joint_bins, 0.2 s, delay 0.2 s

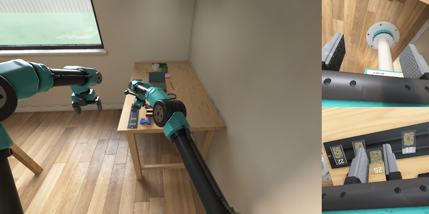R joints -16 73 39 9 62 110, 836 31 71, 8 50 -87, 99 -15 0, 26. L joints -10 33 88 -22 64 20, 662 248 241, 0 0 -100, 0 -100 0, 94. Camera 54 -16 693, 77 -15 -62, -19 -98 0

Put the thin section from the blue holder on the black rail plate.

128 134 120 128 131 127 64 128 128 128 128 128 128 255
